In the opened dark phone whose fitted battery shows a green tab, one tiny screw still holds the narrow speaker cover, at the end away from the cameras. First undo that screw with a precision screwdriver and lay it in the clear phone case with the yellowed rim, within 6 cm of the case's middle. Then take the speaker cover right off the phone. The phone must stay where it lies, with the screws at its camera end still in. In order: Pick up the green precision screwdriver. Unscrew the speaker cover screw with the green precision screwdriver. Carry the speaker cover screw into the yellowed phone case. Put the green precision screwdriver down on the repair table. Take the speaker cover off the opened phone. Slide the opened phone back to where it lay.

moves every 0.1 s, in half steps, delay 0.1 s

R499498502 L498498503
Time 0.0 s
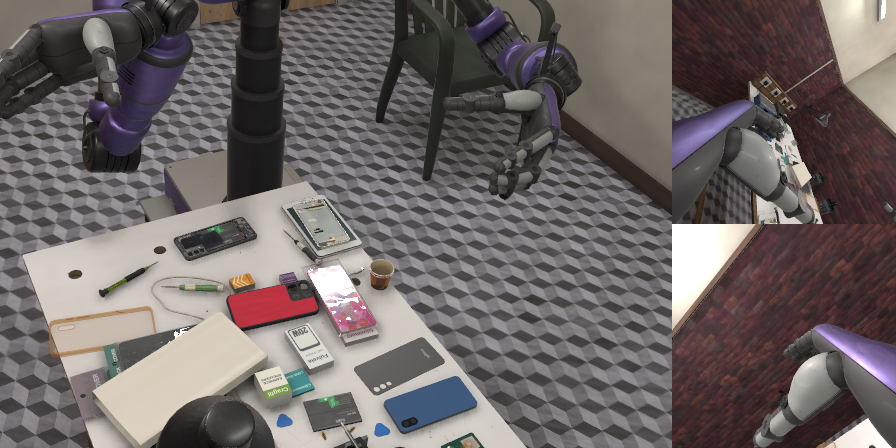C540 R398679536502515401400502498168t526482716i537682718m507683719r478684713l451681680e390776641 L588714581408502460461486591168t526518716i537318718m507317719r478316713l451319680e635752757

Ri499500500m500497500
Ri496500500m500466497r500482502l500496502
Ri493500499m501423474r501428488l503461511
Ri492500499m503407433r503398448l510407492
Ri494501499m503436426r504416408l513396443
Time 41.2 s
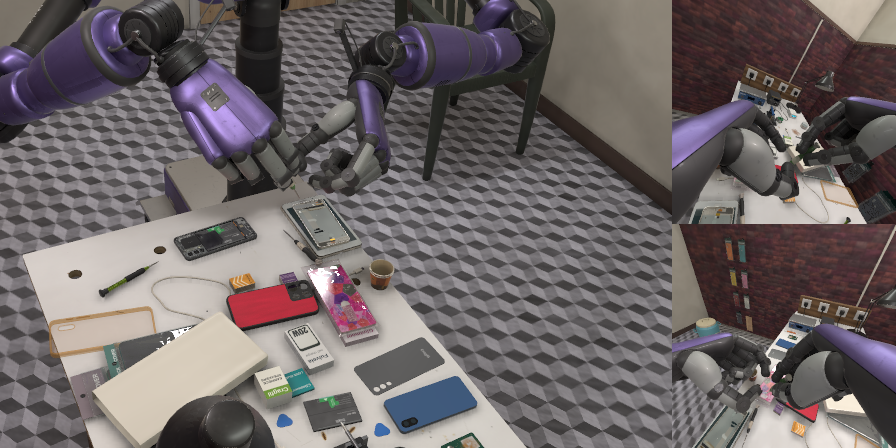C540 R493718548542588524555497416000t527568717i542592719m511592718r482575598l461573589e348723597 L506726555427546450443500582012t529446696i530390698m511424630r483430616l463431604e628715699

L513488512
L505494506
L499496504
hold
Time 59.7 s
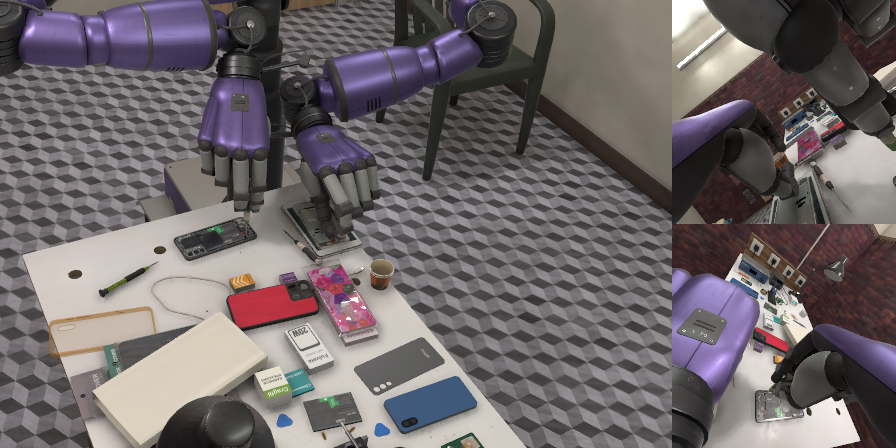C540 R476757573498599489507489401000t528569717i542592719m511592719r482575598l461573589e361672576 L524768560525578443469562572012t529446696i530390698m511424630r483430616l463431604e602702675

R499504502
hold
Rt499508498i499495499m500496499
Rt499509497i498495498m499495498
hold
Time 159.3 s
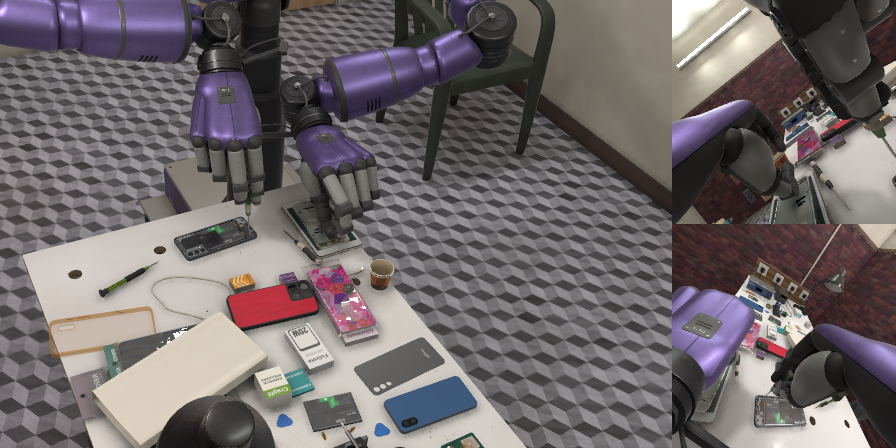C540 R476753574510598485513484402000t528572717i542592720m510588718r482575598l461573589e349665580 L524768560525578443468562572012t529446696i530390698m511424630r483430616l463431604e602702675

hold
hold
hold
R499506502
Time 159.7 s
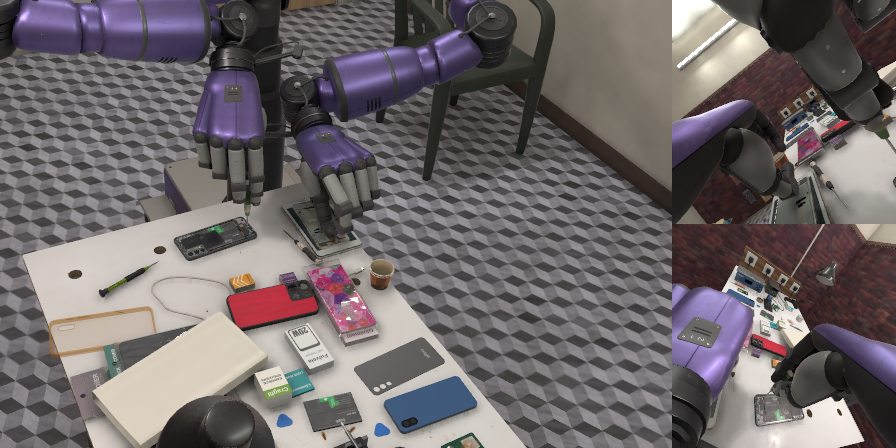C540 R476753574505599485506484401000t528572717i542592720m510588718r482575598l461573589e359665576 L524768560525578443469562572012t529446696i530390698m511424630r483430616l463431604e602702675

R499512502
R499516502
R499516502
R499512504
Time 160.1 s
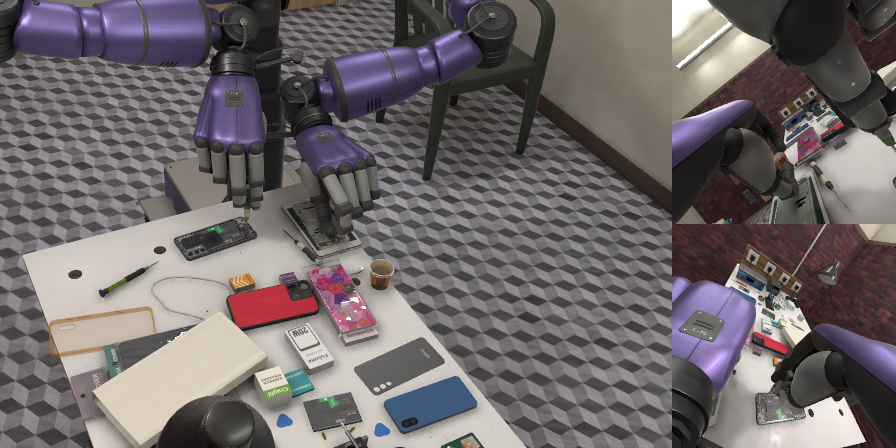C540 R476756574504599485507485401000t528572717i542592720m510588718r482575598l461573589e359667576 L524768560525578443469562572012t529446696i530390698m511424630r483430616l463431604e602702675

R499508504
R498504503
R499504502
R499506502
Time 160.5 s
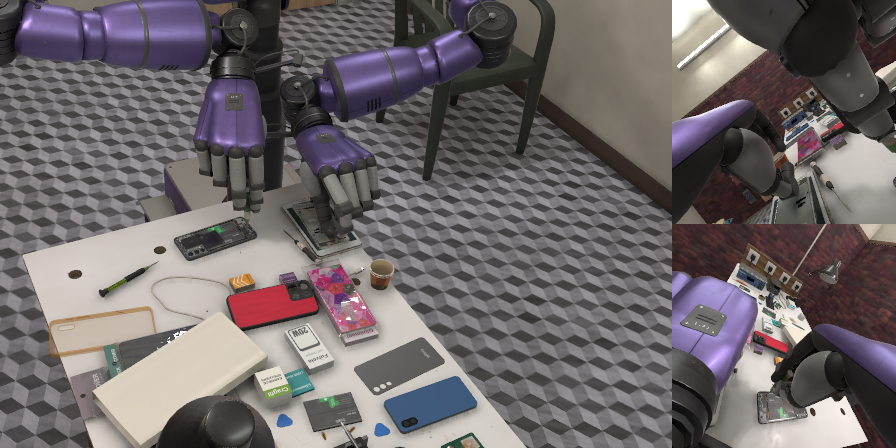C540 R476758574504599485507484401000t528572717i542592720m510588718r482575598l461573589e359668576 L524768560525578443469562572012t529446696i530390698m511424630r483430616l463431604e602702675

R499508502
hold
hold
R498506503500492500500
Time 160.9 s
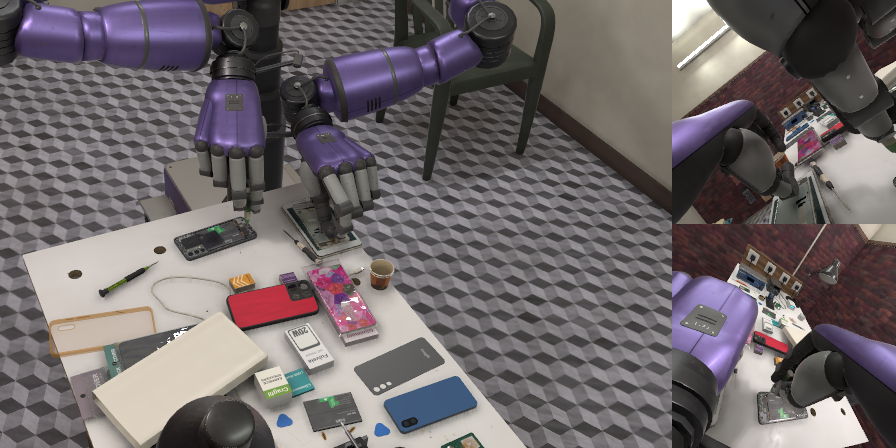C540 R476758574505599484507484401000t528572717i542592720m510588718r482575598l461573589e359668576 L524768560525578443469562572012t529446696i530390698m511424630r483430616l463431604e602702675

R496506502500482500500e467494510
R493506502503472500500
R493506502503462500500
R493504502501450498500
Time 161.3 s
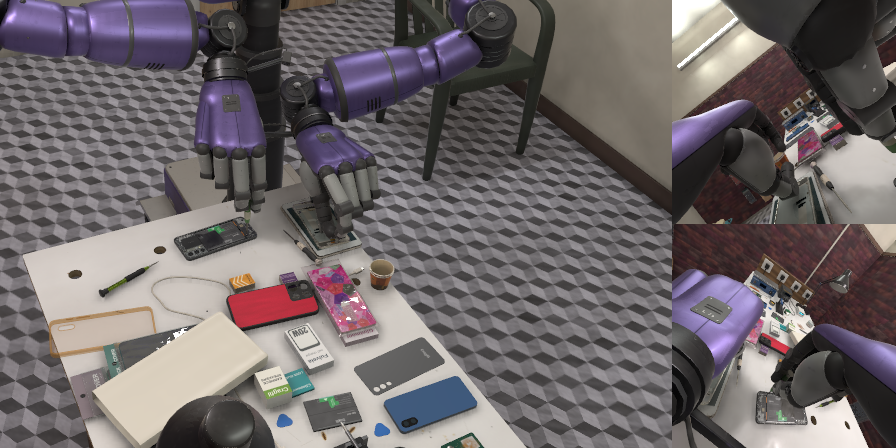C540 R476758574506599486527485405000t528572717i542592720m510588718r482575598l461573589e348666580 L524768560525578443469562572012t529446696i530390698m511424630r483430616l463431604e602702675

R492504501501442496500e384494558
R490504500502440494500
R490504500502442494500
R491506498503444492500e426494552
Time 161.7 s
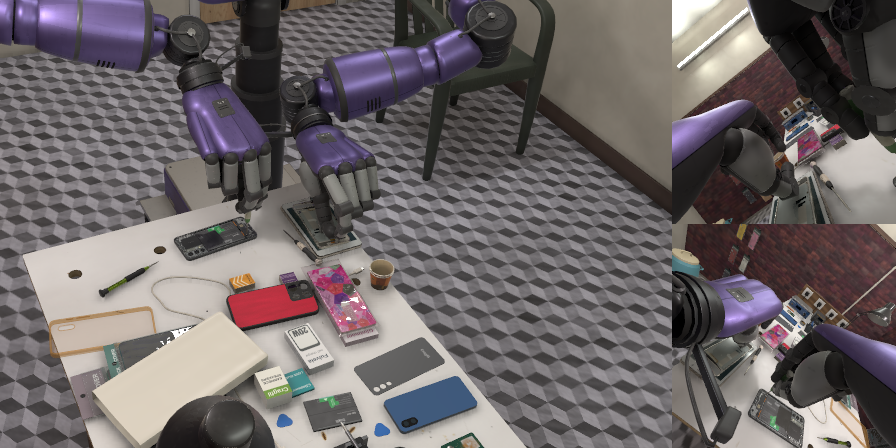C540 R475758574510599490567486427000t528572717i542592720m510588718r482575598l461573589e325663593 L524768560525578443469562572012t529446696i530390698m511424630r483430616l463431604e602702675

R492506497503448492500
R494502495502454491500
R494500498502462494500
R494500498501468496500
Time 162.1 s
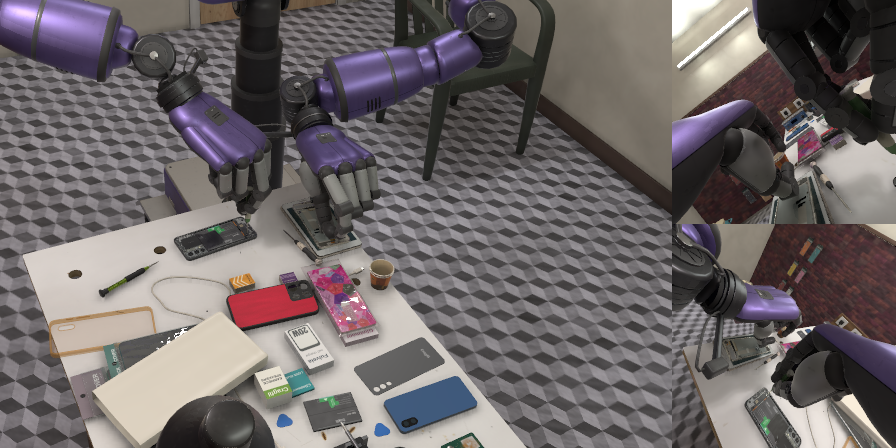C540 R475759574513599496587486453000t528573716i542591720m510587717r482575598l461573589e316660599 L524768560525578443469562572012t529446696i530390698m511424630r483430616l463431604e602702675

R497502498501470496500e513478490 Le500506503
R497502498501472496500
R498500496501474498500e531472478
R500500497501474498500
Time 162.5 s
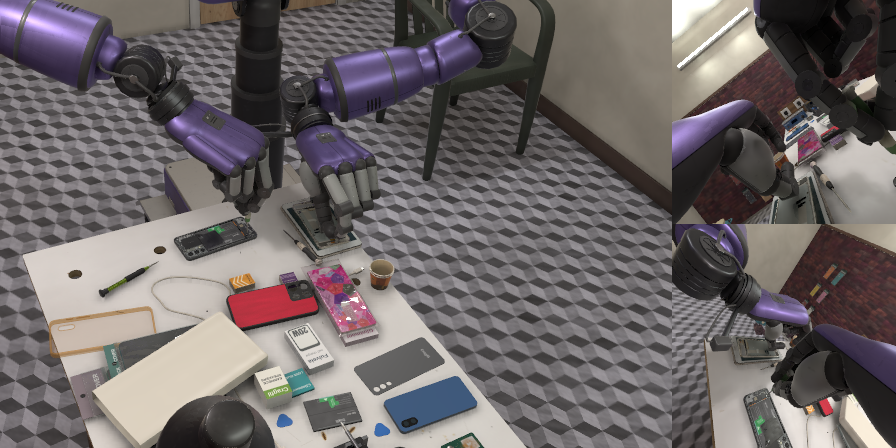C540 R474758574515599500596485478000t528573716i542591720m510587717r482575598l461573589e315655600 L524768560525578443469562572012t529446696i530390698m511424630r483430616l463431604e602702675

R500500497501474498500
R498500499501472498500e532518474
R498500499503470500500e530534473 Le500506503
R501502498503470500500 Le498498499
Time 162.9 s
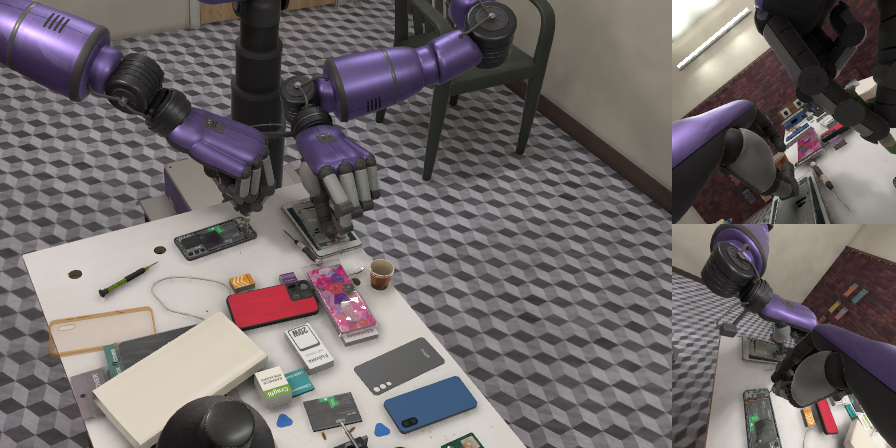C540 R474758573515599503599485497000t528573716i542591720m510587718r482575598l461573589e317655599 L524768560525578443469562572012t529446696i530390698m511424630r483430616l463431604e602702675

R501502498501466498500
R501500498500458500500
R503500500502450501500
R504502498503446500500e587520443
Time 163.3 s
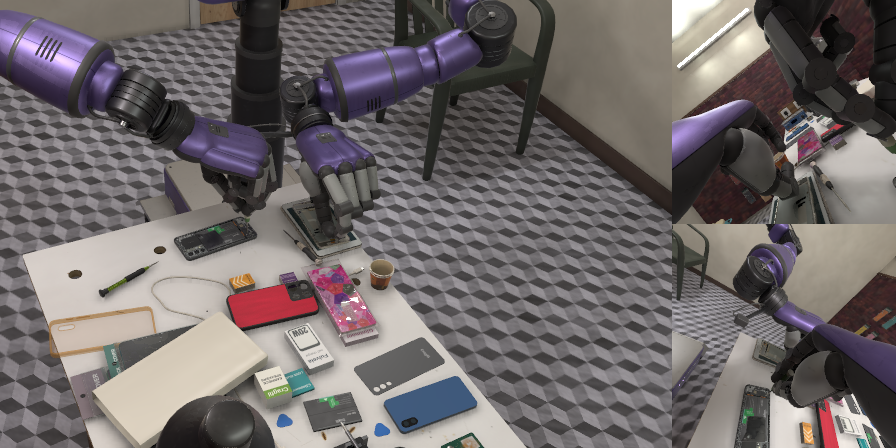C540 R474758573514599507595485527000t528573716i542591720m510587718r482575598l461573589e322660595 L524768560525578443469562572012t529446696i530390698m511424630r483430616l463431604e602702675

R506500499503442500500
R506496499502442501500
R506498499500442503500e623512439
R506500499499440504500
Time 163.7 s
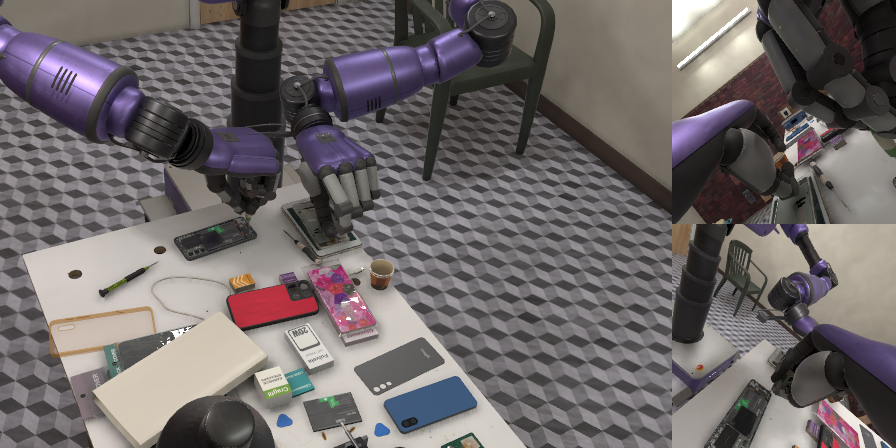C540 R474759572511598513573483566000t528573716i542591720m510587718r482575598l461573589e337664586 L524768560525578443469562572012t529446696i530390698m511424630r483430616l463431604e602701675

R506498499499440504500
R507498500499440504500e639504454
R507498500498440506500
R509496502498440506500
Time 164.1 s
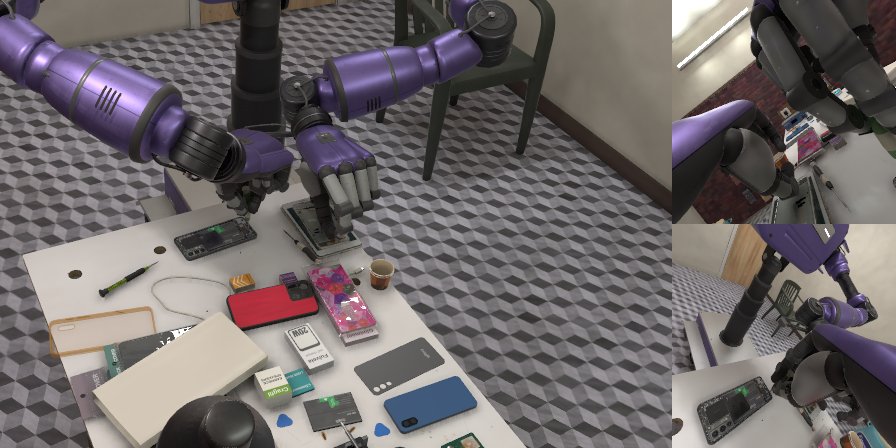C540 R475759572504598517531482594000t528573716i542591720m510587718r482575598l461573589e364665575 L524768560525578443469562572012t529446696i530390698m511424630r483430616l463431604e602701675

R508498503498440506500e639506474
R508500503496440505500e637490480
R508498503496440505500e635488486
R505496504496448505500e619496491
